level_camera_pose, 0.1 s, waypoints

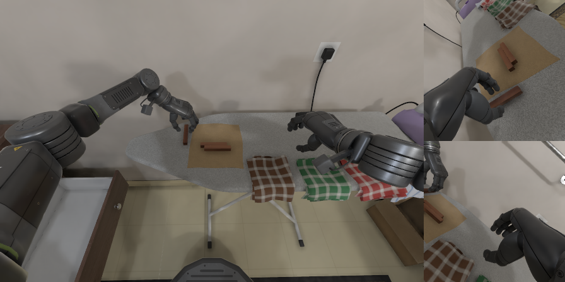R 234 388 346, -11 90 41, -24 -43 87, 42, tips 15 18 125, 21 75 126, 4 75 126, -13 76 122, -27 77 109. L -106 522 511, 0 100 0, -100 0 -3, 31, tips 15 -24 124, 24 -70 125, 6 -70 125, -10 -40 66, -22 -39 60. Base. Head 0 49. Camera 1440, 0 76 65, 100 0 0
R559597337489590541476457587042t500500500i500500500m500500500r500500500l500500500 L473631378500600500400500497031t500500500i500500500m500500500r500500500l500500500 B500500500 E500500

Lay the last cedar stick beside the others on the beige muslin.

R559597337488590541476457587042 L474632378500600500400500497031r500500499
